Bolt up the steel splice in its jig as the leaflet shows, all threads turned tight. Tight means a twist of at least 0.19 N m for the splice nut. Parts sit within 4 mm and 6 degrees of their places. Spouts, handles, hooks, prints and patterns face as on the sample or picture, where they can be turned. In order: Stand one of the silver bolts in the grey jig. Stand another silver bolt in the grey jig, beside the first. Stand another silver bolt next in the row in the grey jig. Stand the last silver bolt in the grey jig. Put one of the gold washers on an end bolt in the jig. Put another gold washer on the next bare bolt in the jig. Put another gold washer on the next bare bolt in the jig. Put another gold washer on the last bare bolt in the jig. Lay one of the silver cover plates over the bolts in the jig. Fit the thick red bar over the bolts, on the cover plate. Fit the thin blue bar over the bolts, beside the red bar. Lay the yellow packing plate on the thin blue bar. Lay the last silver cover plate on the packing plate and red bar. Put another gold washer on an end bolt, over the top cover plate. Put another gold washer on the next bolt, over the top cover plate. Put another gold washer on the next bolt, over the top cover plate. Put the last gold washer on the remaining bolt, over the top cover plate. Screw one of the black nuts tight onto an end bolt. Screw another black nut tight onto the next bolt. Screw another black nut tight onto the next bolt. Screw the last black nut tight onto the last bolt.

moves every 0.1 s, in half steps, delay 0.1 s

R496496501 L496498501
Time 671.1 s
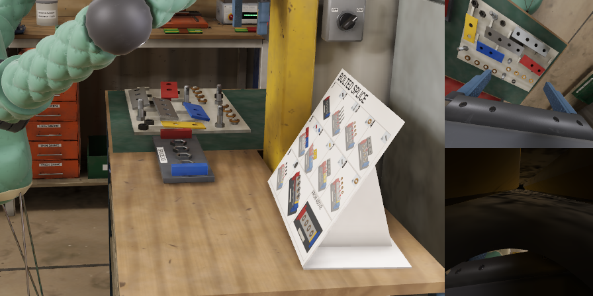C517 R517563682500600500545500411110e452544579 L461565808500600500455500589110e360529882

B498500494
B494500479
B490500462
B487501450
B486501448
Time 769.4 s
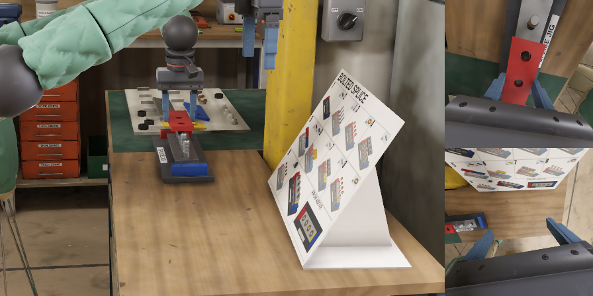C517 R517563585500600500528500404110e411564544 L476624695500600501401500484054e444560817

L496532500
L496518500
L496506502
hold
L498494502
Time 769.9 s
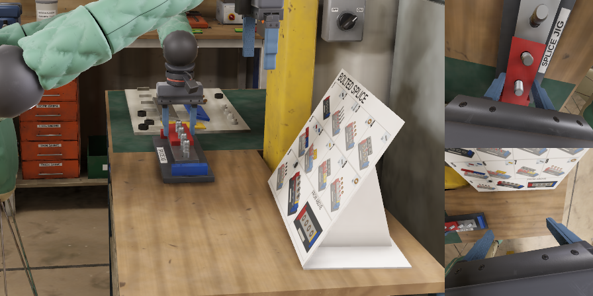C517 R517563584500600500528500404110e411564544 L476632695500600501401500484054e445564817

hold
L498498502500500500513
hold
hold
hold
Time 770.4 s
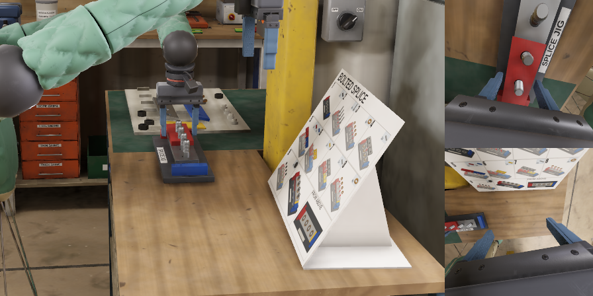C517 R517563584500600500528500404110e411564544 L476632696500600501401500484067e445564818

L498494500
L498470504500498500500
L498448508500492498500e492474498
L500450520500480498497
L503470530500468498500
L505486538500462498500
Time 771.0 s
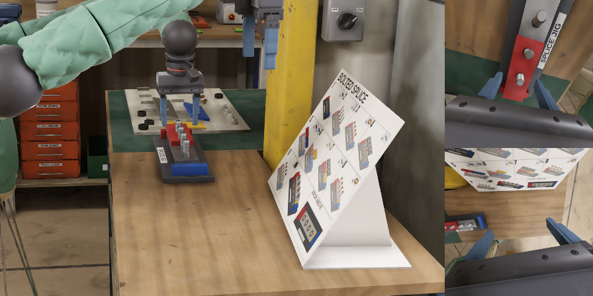C517 R517563584500600500528500404110e411564544 L476625697501600501403501477067e443559819

L505494536502462496500
L505494538502460496500
L503494534502462496500
L505494536502462498500
L505494536502462498500
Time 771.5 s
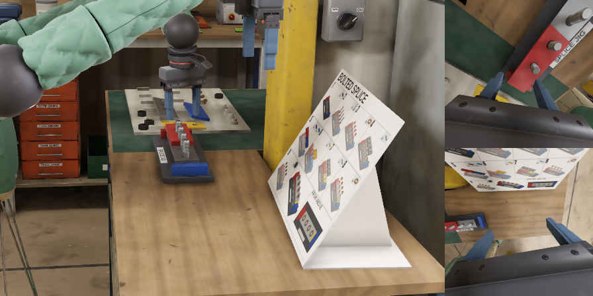C517 R517563584500600500528500404110e411564544 L478623707503600502417504445064e439555826

L505494536502462498500
L503494536502462498500e488484508
L503494536502462498500
L503494538502462498500
L503494536502462498500
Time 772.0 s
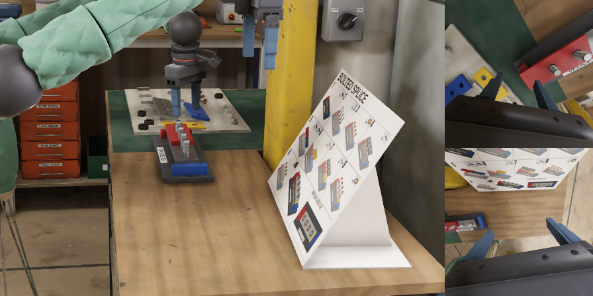C517 R517563584500600500528500404110e411564544 L480623716503600505441506419064e434550831

L505496538504462498500
L505494538504462498500
L503494536502462498500
L503494536502460498500
L503494538504460500500
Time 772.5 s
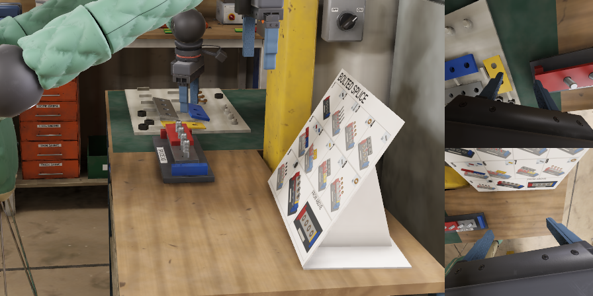C517 R517563584500600500528500404110e411564544 L481622725502600508472509404064e430546835

L503494538504462500500
L503494536504462500500e492488502
L503494536502462500500
L503494536502462500500
L501496536504462500500
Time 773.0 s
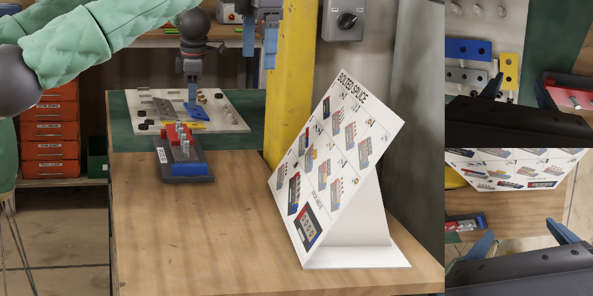C517 R517563584500600500528500404110e411564544 L483621735499599511508512401064e425542839

L503494536504462500500
L503494534502462500500
L501494536502462502500
L501494536504462502500
L503494536504462500500
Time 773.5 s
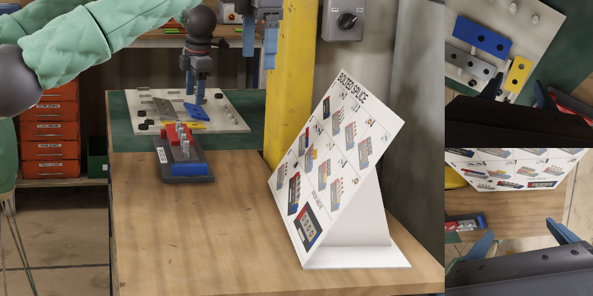C517 R517563584500600500528500404110e411564544 L484621744494599513541514410064e421540843

L503494536502462500500e494492502
L503494536502462502500
L501494534502462502500
L501496534502462502500
L501494534502462502500
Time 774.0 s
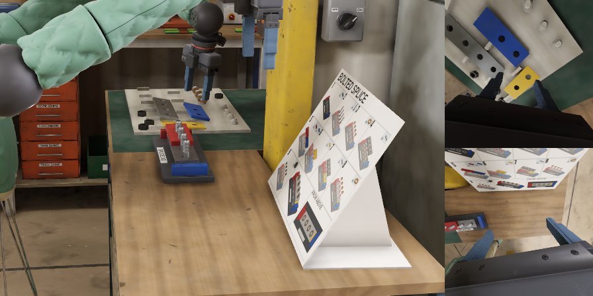C517 R517563584500600500528500404110e411564544 L485620753488599512570517430064e417537846

L503494536502462502500
L503494534502464502500
L503496534502462502500
L503494534500462502500
L501494534500462504500
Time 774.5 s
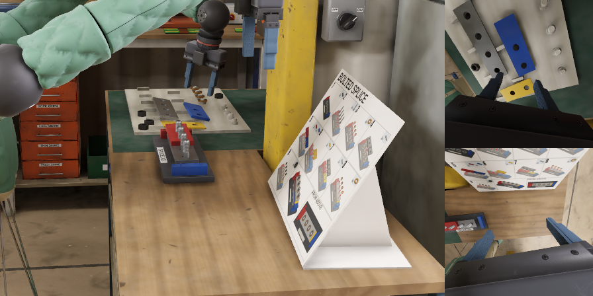C517 R517563585500600500528500404110e411564544 L486619762482598509589520459064e413536850

L501494534500462504500
L503494532502462502500e496498502
L505494534502462502500e494496504
L503494534500462502500e494500506
L503496532500462502500
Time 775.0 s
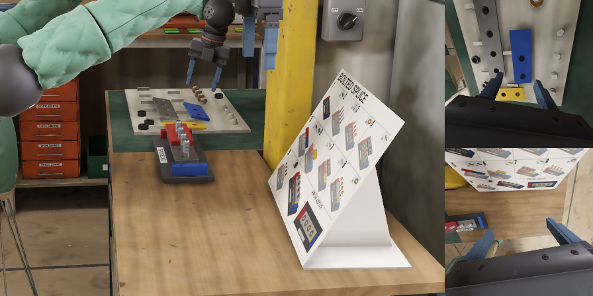C517 R517563585500600500528500404110e411564544 L487618770478597502597522492064e409534854

L503500530500466502500
L502508524500474502500
L498516516498484502500
L498512506
hold
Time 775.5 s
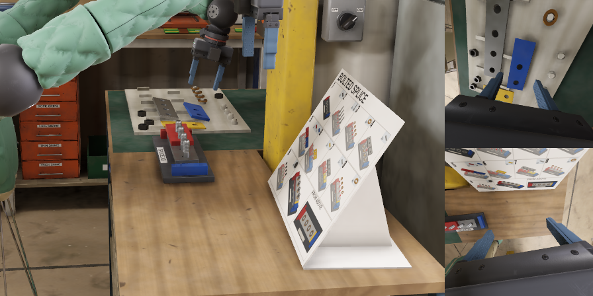C517 R517563585500600500528500404110e411564544 L488620777476597495595524518064e406535858

hold
hold
L490522500500500498506
L484548500
L480564500
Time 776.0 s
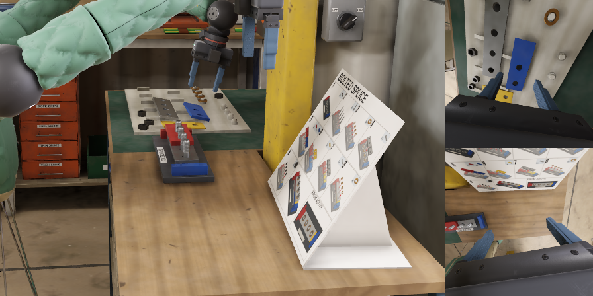C517 R517563584500600500528500404110e411564544 L488623777477597495595524519064e406536858

L482566498
L484552498
L488530498
L492512500
hold
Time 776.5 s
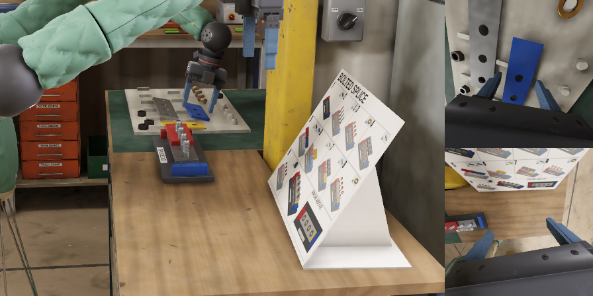C517 R517563585500600500528500404110e411564544 L484637776477597495595524519070e408541860

hold
L498496502502502500460
L498498502502502500460
L498498500500500500460
L498498500498500500460
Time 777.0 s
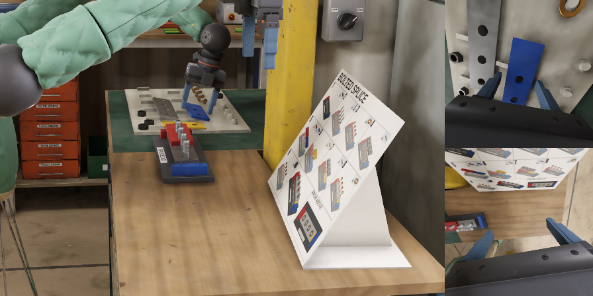C517 R517563585500600500528500404110e411564544 L484638776477597496595524518068e409541859

L498496502500500498490
L498496502500500498490
L498496500500500500490
hold
hold
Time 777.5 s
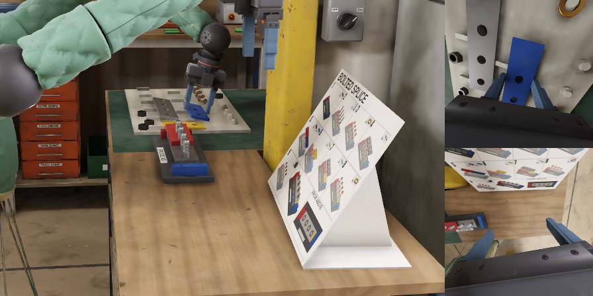C517 R517563584500600500528500404110e411564544 L484638776477597496595524518054e409541860

hold
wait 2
L496468502
L496438500
L498418490500508498500e496472482
L498420478500518498500e506474472
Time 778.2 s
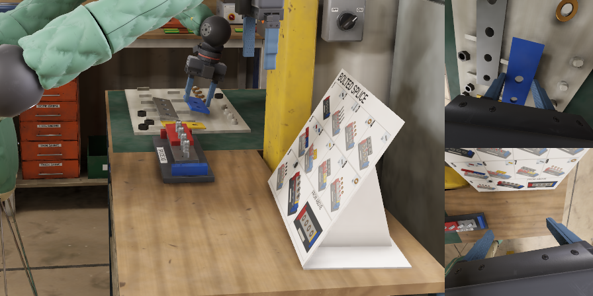C517 R517563585500600500528500404110e411564544 L484631776477597496596524518054e407539860

L497444464500530498500e521486466
L497476456500536498500e535502463
L497492452500540498500e539506461
L497494452500538498500
L497494452500538496500
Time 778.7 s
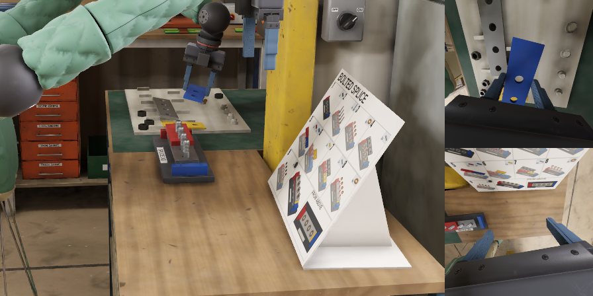C517 R517563584500600500528500404110e411564544 L484622765478598503597522489054e410534853

L495492450498538496500
L495492452498540496500
L497490452498540498500
L499492452500538498500
L499492450500538498500
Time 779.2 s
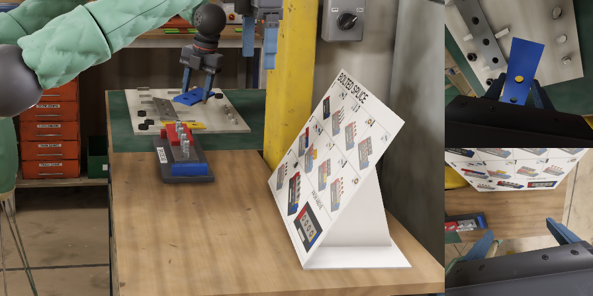C517 R517563584500600500528500404110e411564544 L484621752483598509587519455054e416535845

L497492450498538498500
L497492452496540496500
L497492452498540496500
L497492450498540498500e531508457
L497492450498538498500
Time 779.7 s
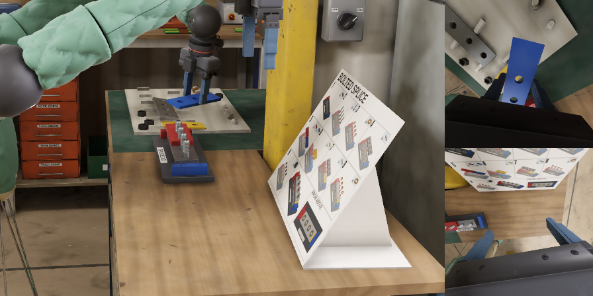C517 R517563585500600500528500404110e411564544 L484620739490599513566516426054e423536837

L497492448498538498500
L497492450498540498500
L497492450496540498500
L497490452496538498500
L495492450496538500500
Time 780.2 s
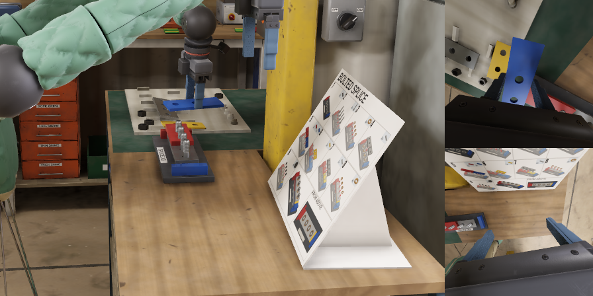C517 R517563584500600500528500404110e411564544 L484620725496599513536513407054e428538829

L495492448498538500500
L497492450498538498500
L497490448496540498500
L497492450496538500500
L497492448496540500500
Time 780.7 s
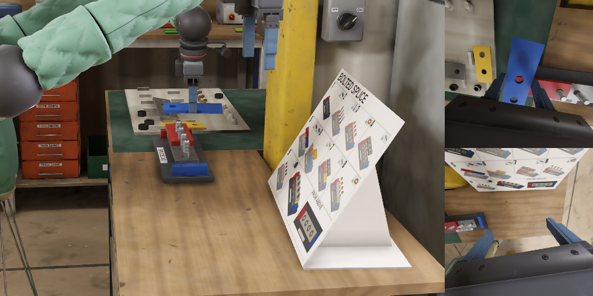C517 R517563584500600500528500404110e411564544 L484619711501599511501511401054e434541821

L497492450498540500500e525518456
L495492448498540500500e523518456
L495492448496540500500e525522456
L495492448496538500500
L497490450496538500500
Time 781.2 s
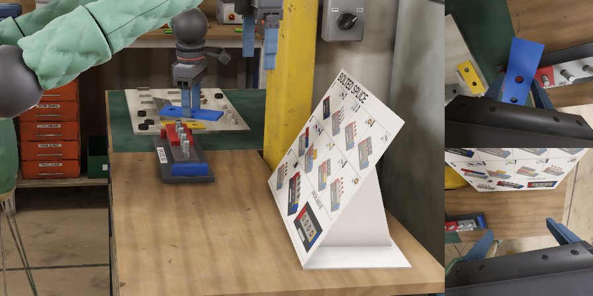C517 R517563584500600500528500404110e411564544 L483618697503600508465508407054e439545812

L495492450496540500500
L495492450498538502500
L495490448498538502500
L495492448498540502500
L495490450496540500500
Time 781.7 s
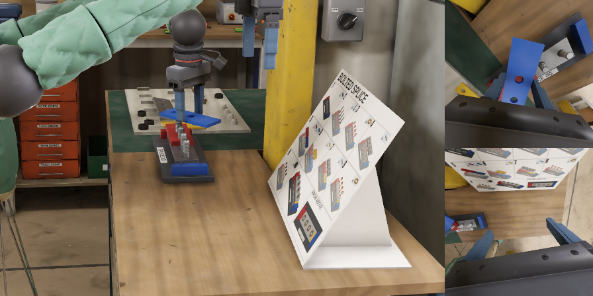C517 R517563584500600500528500404110e411564544 L483617683504600504434506425054e444550803

L495492450496538502500
L495492450498538502500
L495492448498538502500
L495490448498538502500
L495492452498538502500
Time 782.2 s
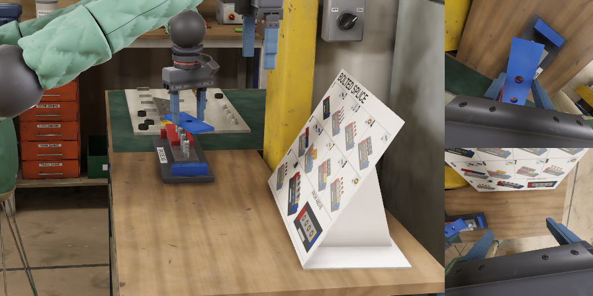C517 R517563584500600500528500404110e411564544 L483617669503600501412503453054e448555792

L493492452498540502500
L493496454498536502500
L495504464498526502500
L498512480500516500500
L498508494500508500500
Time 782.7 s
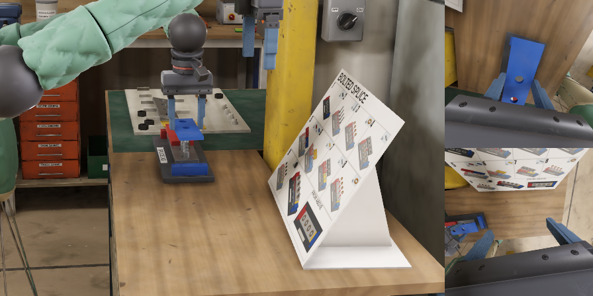C517 R517563584500600500528500404110e411564544 L482618657500600499402500482054e450560782

hold
hold
hold
hold
L498494500
L498500500
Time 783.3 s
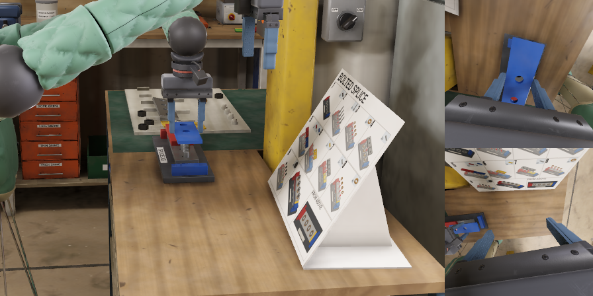C517 R517563584500600500528500404110e411564544 L482619657500600499401500484054e451562781

L498510500
L498518502
L496520502
L496526502
L498538502
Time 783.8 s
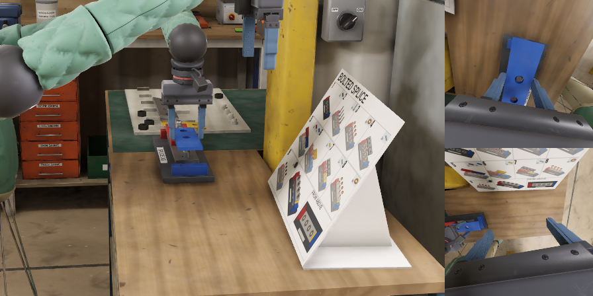C517 R517563584500600500528500404110e411564544 L482623657500600499401500484054e452564781

L498538502e508524486
L498528500
L496512500
hold
hold
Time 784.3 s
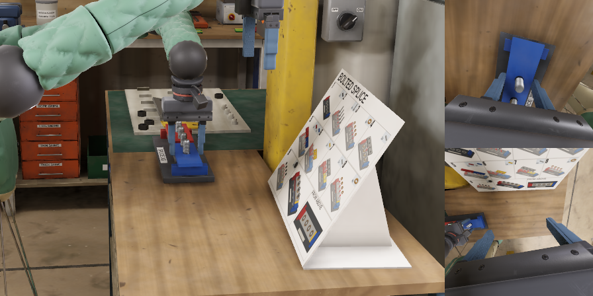C517 R517563584500600500528500404110e411564544 L482632657500600499401500484054e453567780

hold
L498498502500500500513
hold
hold
hold
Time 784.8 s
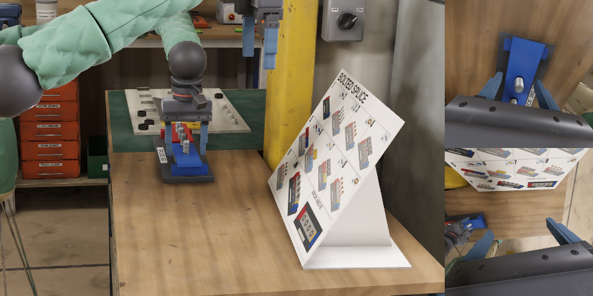C517 R517563584500600500528500404110e411564544 L482632657500600499401500484067e453567781

L496494502500502500503
L496472510500504500500
L496450522500510498500
L495452544498522498500
L491470564498532500500
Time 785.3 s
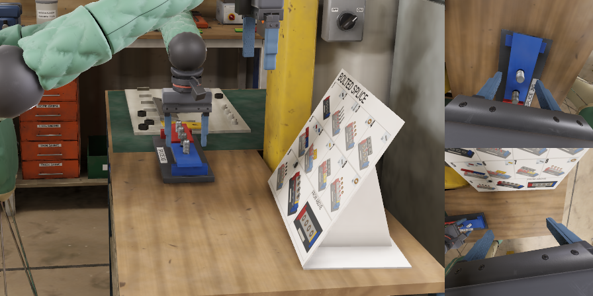C517 R517563584500600500528500404110e411564544 L482626660501600499401501489070e452565783

L491486576498538502500
L491490578498540500500
L491492576498538500500
L489492574498538502500
L489492576498538502500
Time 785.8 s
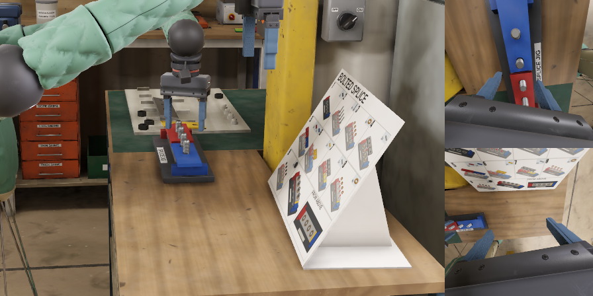C517 R517563585500600500528500404110e411564544 L480623679500600497403501524070e450567802

L489490576500538500500
L491490578500538500500
L491492578498538502500e485520562
L491492576498538502500
L489490576500538502500
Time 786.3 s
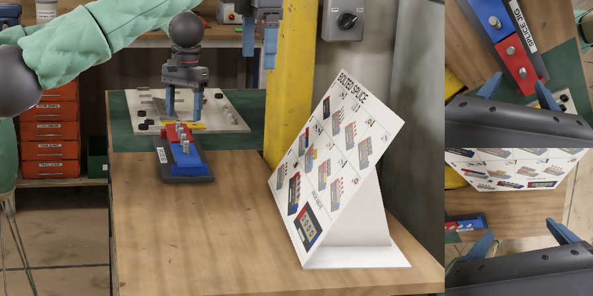C517 R517563585500600500528500404110e411564544 L478622700498600495417501556070e446572822

L489492574500538502500
L491492576498538502500
L491492578498538502500
L489492576500538502500
L489490576500538502500
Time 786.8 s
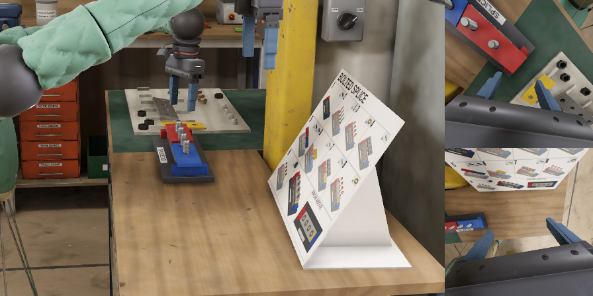C517 R517563585500600500528500404110e411564544 L476620720495600495442501581070e440577840

L491490576500538502500e475516548
L491492576500538502500
L491496570500534502500
L493506554500524502500
L495514532500514500500
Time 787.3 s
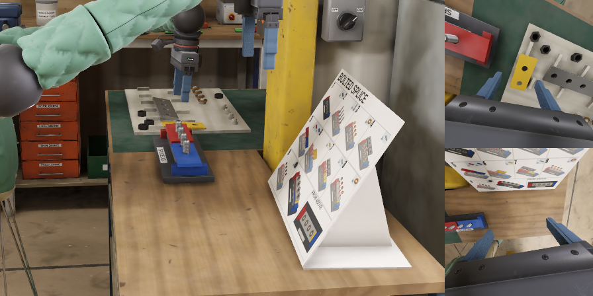C517 R517563585500600500528500404110e411564544 L474619739492600497471500596070e431581854

L496510514500508500500
hold
hold
hold
L496524500
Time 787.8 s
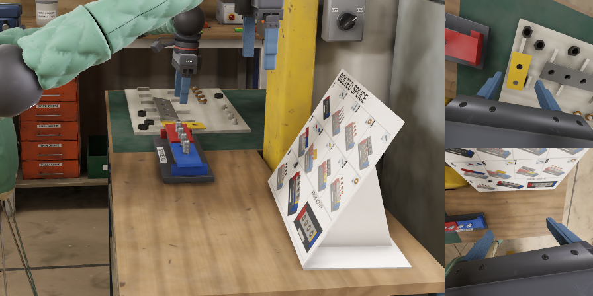C517 R517563584500600500528500404110e411564544 L474621741491600498476500597070e430584858

L492550500
L490568502e506538500
L492568502e506534498
L492554500500500498500
L494530500
